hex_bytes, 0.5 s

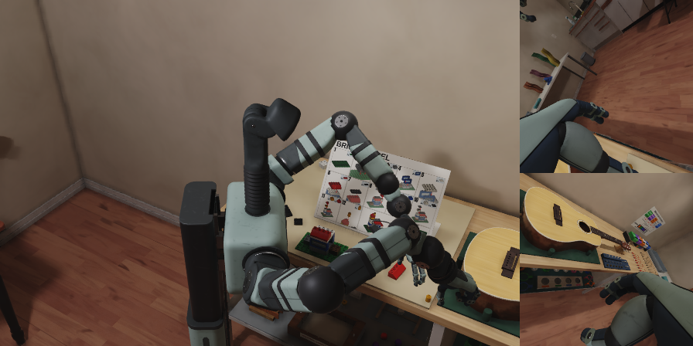R 434 1002 878, 0 100 -1, 100 1 9, 45, tips 12 10 104, 19 68 105, 5 68 105, -8 34 55. L 413 1185 1149, 4 100 1, -39 1 92, 78, tips 13 6 104, 20 -85 105, 5 -85 105, -8 -34 55. Base. Camera 1335, -1 58 81, 100 2 0

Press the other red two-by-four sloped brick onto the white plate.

8048017FF8008008007058008008008008008008008008008008008006EAA0C90181081EC7207B800800800800800800800800800800800800800800800
